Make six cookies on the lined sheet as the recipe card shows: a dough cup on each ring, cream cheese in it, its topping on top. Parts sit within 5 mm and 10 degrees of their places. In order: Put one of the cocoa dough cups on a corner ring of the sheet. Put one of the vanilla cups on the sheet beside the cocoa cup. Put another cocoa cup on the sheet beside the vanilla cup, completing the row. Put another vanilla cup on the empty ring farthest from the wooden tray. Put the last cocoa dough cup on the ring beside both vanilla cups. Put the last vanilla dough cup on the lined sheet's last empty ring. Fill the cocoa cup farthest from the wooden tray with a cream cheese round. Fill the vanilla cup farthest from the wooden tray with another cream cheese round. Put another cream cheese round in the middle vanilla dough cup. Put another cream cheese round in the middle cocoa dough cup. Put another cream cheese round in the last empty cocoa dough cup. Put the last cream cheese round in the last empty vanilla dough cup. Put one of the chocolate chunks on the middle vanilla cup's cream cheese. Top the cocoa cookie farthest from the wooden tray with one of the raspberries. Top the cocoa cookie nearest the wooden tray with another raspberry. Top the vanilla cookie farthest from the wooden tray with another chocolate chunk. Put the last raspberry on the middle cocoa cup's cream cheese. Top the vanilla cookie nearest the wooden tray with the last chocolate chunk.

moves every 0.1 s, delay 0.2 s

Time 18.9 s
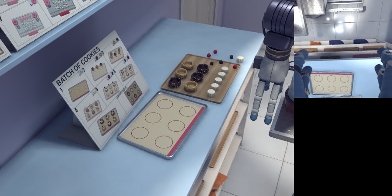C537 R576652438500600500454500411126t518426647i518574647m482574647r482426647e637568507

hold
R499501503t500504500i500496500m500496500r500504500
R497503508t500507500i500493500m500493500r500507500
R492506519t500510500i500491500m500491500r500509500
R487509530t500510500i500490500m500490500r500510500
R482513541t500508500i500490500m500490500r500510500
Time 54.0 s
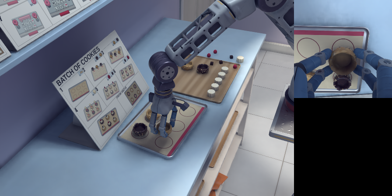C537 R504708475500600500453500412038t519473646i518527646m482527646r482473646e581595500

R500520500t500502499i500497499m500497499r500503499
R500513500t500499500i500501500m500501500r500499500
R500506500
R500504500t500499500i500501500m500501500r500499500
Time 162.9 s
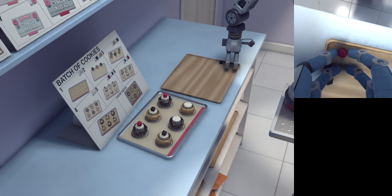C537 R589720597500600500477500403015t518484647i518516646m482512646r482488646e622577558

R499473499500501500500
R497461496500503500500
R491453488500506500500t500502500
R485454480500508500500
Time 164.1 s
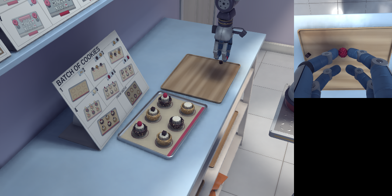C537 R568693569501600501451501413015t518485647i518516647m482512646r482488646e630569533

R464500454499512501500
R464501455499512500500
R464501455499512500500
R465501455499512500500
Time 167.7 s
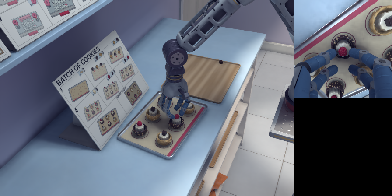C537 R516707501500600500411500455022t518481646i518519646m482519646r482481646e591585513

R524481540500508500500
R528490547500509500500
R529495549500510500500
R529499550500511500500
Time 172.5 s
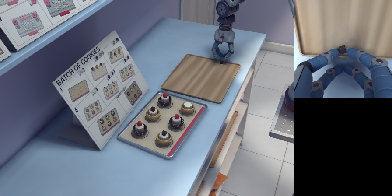C537 R581712611500600500407500537015t518485647i518515647m482508647r482494647e621578560

R482462469500484500500t500504500i500496500m500497500
R477473462500484500500t500504501i500496501
R474485455499483499500t500504500r500502499
R473493453499482500500t500505500i500495500
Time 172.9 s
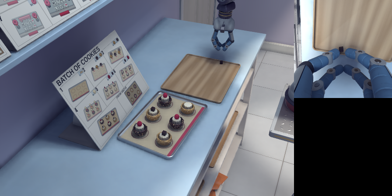C537 R575696602500600500402500520007t518488646i518511647m482507648r482494648e626572547

R471498453499482500500
R471499452500482500500t500504498i500494497m500491496r500508496
R471501452500481500500t500504498i500492497m500490496r500510496
R472501452499481501500t500504498i500493497
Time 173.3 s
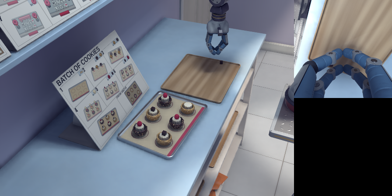C537 R564692583500600500400500495000t518493647i518507647m482507648r482494648e625571539

R472500453499481501500t500503499i500495498m500493497r500507497
R472500452499481500500i500496498
R471500452499482500500r500506497
R471501452499482500500t500503499
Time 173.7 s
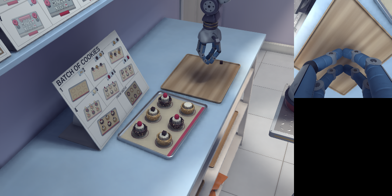C537 R553693564500600501405500469000t518493646i518506646m482506647r482494647e621571534

R471500453499482500500t500502499m500494497
R472501452500482500500
R472503453500483501500r500506497
R472504453499484501500
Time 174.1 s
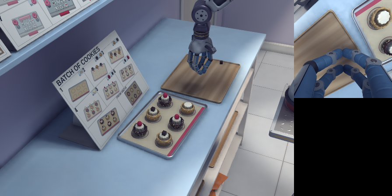C537 R541693544501600500416501446000t518493646i518506646m482506647r482494647e614573529

R474507457499486500500
R478509462499489500500m500495497r500505497
R485510474499492501500i500496498
R491510486499495501500
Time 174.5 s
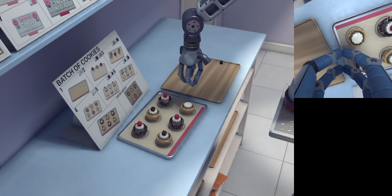C537 R531695526501600501429501429000t518493646i518506646m482506647r482494647e606576523

R496506495
R499503499500499500500
hold
hold
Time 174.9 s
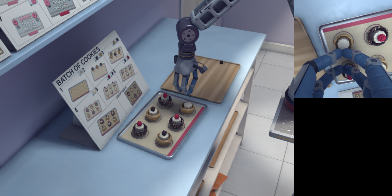C537 R527698521500600500434500425000t518493646i518506646m482506646r482494646e603578522

Rr500504498
R502500503500501500500t500501499i500498499m500497498r500503498
R505501508500503500500t500496500i500503500m500504500r500496500
R511501518500506500500t500491500i500509500m500511500r500489500
R518501531500510500500t500491501i500511501m500513501r500487501
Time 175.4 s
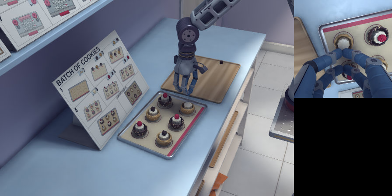C537 R528698521500600500433500425000t518493646i518506646m482506646r482493646e603577522

R525501541500514500500m500509501r500491501
R529502547500518500500t500498500
R530502549500519500500m500501500r500499500
R530502550500520500500r500501500
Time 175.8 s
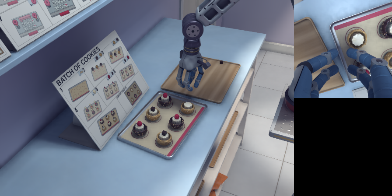C537 R536699534500600500423500437017t518483647i518516647m482518647r482482647e609575528

R529502549500520499500m500499500
R529502547501520499500
R528502546501520499500
R528502546501520500500
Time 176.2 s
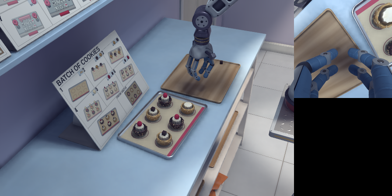C537 R547699554500600499408499461018t518483646i518517647m482518647r482482647e615573534

R528502546501521500500i500499500m500499500r500501500
R528502546501521500500
R528502547500520499500
R528503548500520499500
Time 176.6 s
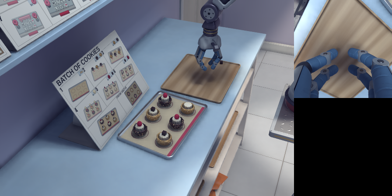C537 R559700573500600500401500488018t518483646i518517647m482517647r482483647e620572540

R529503548501520500500
R530504549501520500500
R530505548501518500500
R528507546500516499500
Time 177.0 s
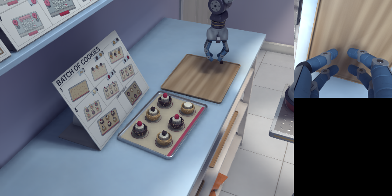C537 R570701592499600499401500517017t518483646i518516647m482517647r482483647e623573548

R522507536501512499500
R514509524501509499500
R507507512
R502504505500502500500
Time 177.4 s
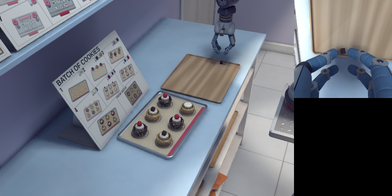C537 R581704609500600499407500536017t518483646i518516647m482517647r482483647e624576556

hold
R500500499
hold
R500501500
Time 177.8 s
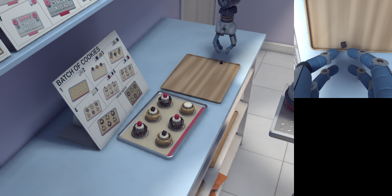C537 R582706611500600500408500539017t518483646i518516647m482517647r482483647e623576558

R499505501500498500500
R498511501500496500500
R498519501500494500500
R499524501500493500500
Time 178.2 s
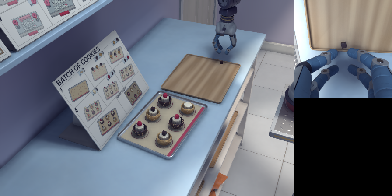C537 R582707611500600500407500538017t518483646i518516647m482517647r482483647e622577559

R500524500
R500520500
R499514500
R500509500t500501500i500497500m500498500r500502500
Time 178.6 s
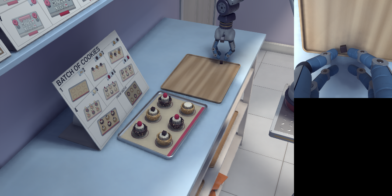C537 R581716611500600499405500531017t518483646i518516647m482517647r482483647e618580564

R500504500t500505500i500494500m500495500r500505500
Rm500495500r500505500
R500501500t500502500i500494500m500494500r500506500
Rt500499500i500499499m500494500r500506500
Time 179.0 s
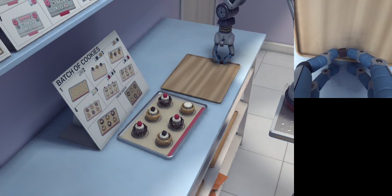C537 R581719611500600500405500531012t518486647i518513647m482514647r482486647e617581566

Rm500494500r500506500
R500500500m500494500r500506500
R500495500t500505498i500493498m500496498r500504498
R500487500501499500500t500507497i500490497m500495496r500505496
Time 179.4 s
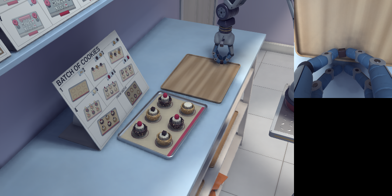C537 R581719611500600499405500531013t518484647i518513647m482508647r482493647e617582566

R499473498501497500500t500506498
R497462496500495500500t500506498m500495497r500505497
R493454488500491500500m500495498r500505498
R488455480500487500500
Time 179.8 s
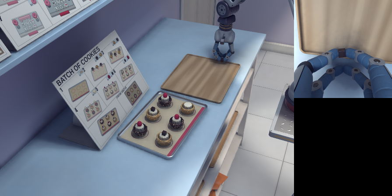C537 R581712611500600500404500529010t518486647i518511647m482506645r482494645e621578560

R482462468500484500500
R477474461499483500500
R473485455499482499500
R471494453499481500500
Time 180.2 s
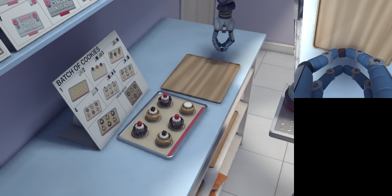C537 R575695601500600501401500511010t518486647i518511647m482506645r482494645e626572546

R471498452500481500500
R472499453500481500500
R472500453499481500500
R472501454499481500500
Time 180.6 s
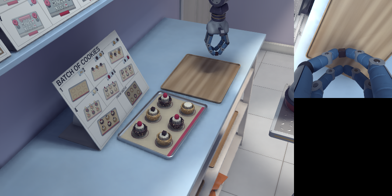C537 R564692582500600501401500484010t518486647i518511647m482506645r482494645e625571539

R472501453499481501500
R472501453499481501500
R472500453499481500500
R471500453499481500500
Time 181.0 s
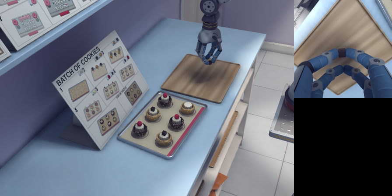C537 R553693563500600500409500459010t518486647i518511647m482506645r482494645e621571534

R471500452500481500500
R471501452500482501500
R471503452499482500500
R472504453499483500500
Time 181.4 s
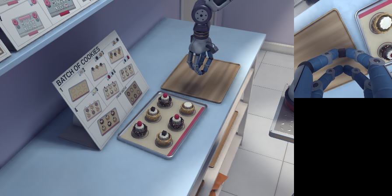C537 R541693544501600501423501436010t518486647i518511647m482506645r482494645e614573528

R474507456499485500500
R477509462499488501500
R484510474499491501500
R491510485500495501500
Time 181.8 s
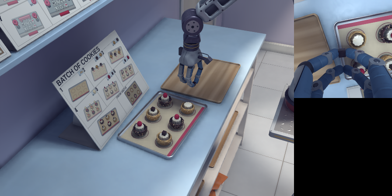C537 R530695526501600500439501421010t518486647i518511647m482506645r482494645e605576523

R497506494500498500500
R499503498499499500500
hold
hold
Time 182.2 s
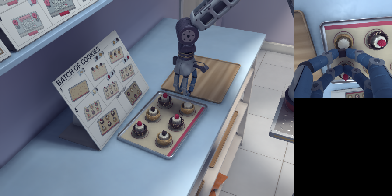C537 R527698520500600500445501417010t518486647i518511647m482506645r482494645e602578521

R500508500500501500500
R499516500500503500500
R499524500500503500500
R499525500500502500500t500505499i500494498m500496499r500504499
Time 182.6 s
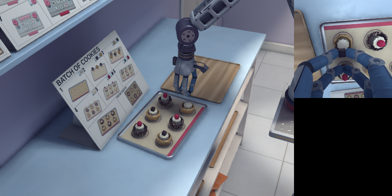C537 R527700520500600500444500417010t518486647i518511647m482506645r482494645e601579522

R499521500t500502500i500498500m500499500r500501500
R500513500500501500500t500499500i500501500m500501500r500499500
R501506500
R500503500t500499499m500501499r500499499
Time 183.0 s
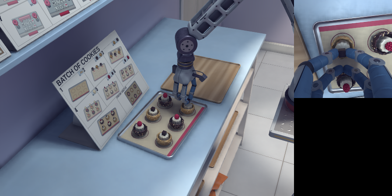C537 R526709520500600500442500418011t518485647i518512648m482507646r482493646e596581522

Rt500499500i500501500m500501500r500499500
Rt500497500i500503500m500503500r500497500
Rt500497500m500503500r500497500
Ri500503499m500505500r500495500
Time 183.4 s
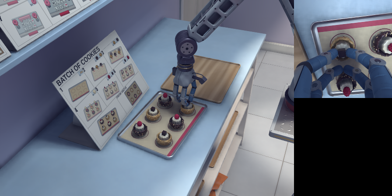C537 R526710520500600500442500419014t518484647i518513647m482508646r482492646e595582522

R500495500t500501500m500506501r500494501
R500488500t500501500i500502500m500506501r500494501
R500477500t500497500i500505500m500508501r500492501
R499467498500499500500t500493500i500508500m500510500r500490500
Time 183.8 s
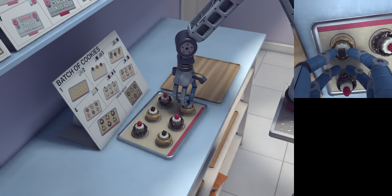C537 R526709520500600500442500419019t518482647i518517646m482514646r482486646e596581522

R496456495500497500500t500490500i500510500m500511500r500489500
R492450491500496500500t500489500i500511500m500512500r500488500
R486449485500496500500t500489500i500511500m500512500r500488500
R482452480500495500500t500489500i500512500m500512500r500488500
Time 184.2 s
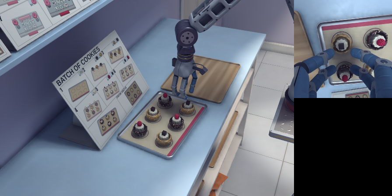C537 R525694519500600500444500417036t518473647i518525647m482525646r482475646e604577521

R477457475500495500500t500489500i500512500m500511500r500489500
R475461472500495500500t500489500i500512500m500511500r500489500
R476467474500496499500t500489500i500511500m500511500r500488500
R480472478500497500500t500490500i500511500m500512500r500488500
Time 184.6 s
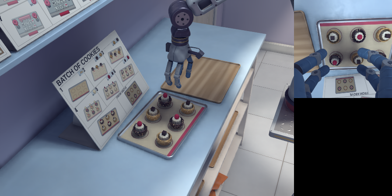C537 R518675510500600500449500414064t518459647i518539647m482539647r482461647e605577518

R485481484500498500500t500490500i500511500m500512500r500488500
R491488490t500491500i500510500m500510500r500490500
R496495495t500495500
hold
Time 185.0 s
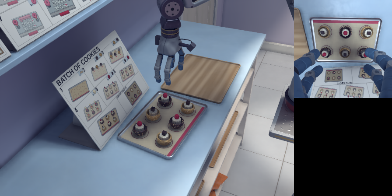C537 R510665502500600500453500412091t518446647i518553647m482554647r482446647e601579515

hold
hold
hold
hold
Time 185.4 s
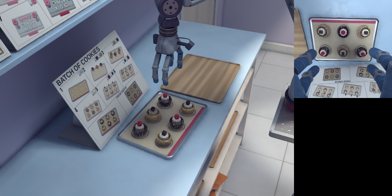C537 R510664501500600500453500412099t518442647i518557647m482557647r482442647e601579515

hold
hold
hold
hold
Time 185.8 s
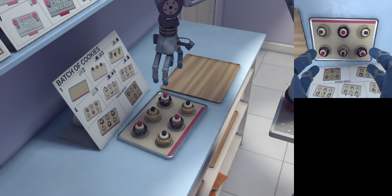C537 R510665501500600500453500412099t518442647i518558647m482557647r482442647e601579515

hold
hold
hold
hold
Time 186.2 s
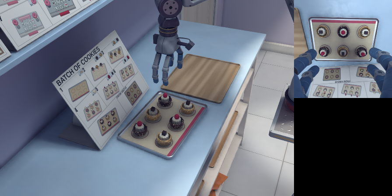C537 R510665501500600500453500412099t518442647i518558647m482557647r482442647e601579515

done
